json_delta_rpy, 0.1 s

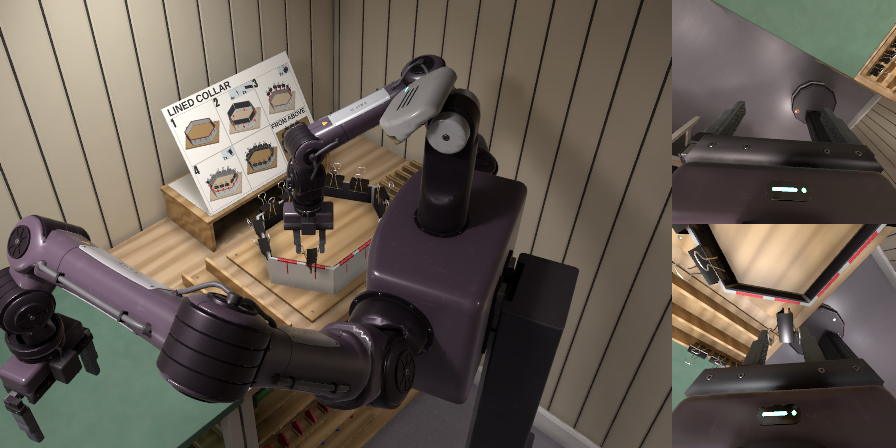R 420 -294 183, -1 0 -100, -91 -41 1, 44. L 471 394 467, 0 0 -100, 0 -100 0, 110. Base. Camera -115 766 1313, 30 -68 -67, -91 -41 0

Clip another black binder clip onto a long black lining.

{"right": {"position": {"x": -8.3, "y": -25.6, "z": -0.4}, "rotation": {"roll": -0.7, "pitch": 2.7, "yaw": -7.0}, "grip": 0.21}}
